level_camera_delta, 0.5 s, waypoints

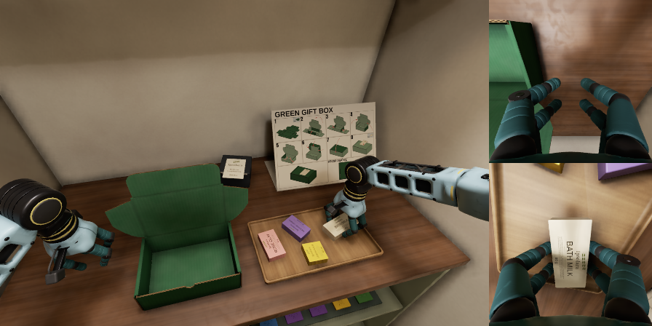R 306 596 451, 0 100 0, -52 0 86, 44, tips 18 -30 130, 19 30 131, -19 30 131, -19 -31 131. L -347 491 283, -4 99 17, -98 0 -22, 28, tips 19 22 131, 19 -22 131, -19 -22 131, -19 22 131. Base. Head -13 38. Camera 1442, 0 61 79, 100 0 0

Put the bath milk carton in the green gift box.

R429442473499474500485t500512498i500481495m500482496r500519495 L500500500500500500500t500500500i500500500m500500500r500500500 B500500500
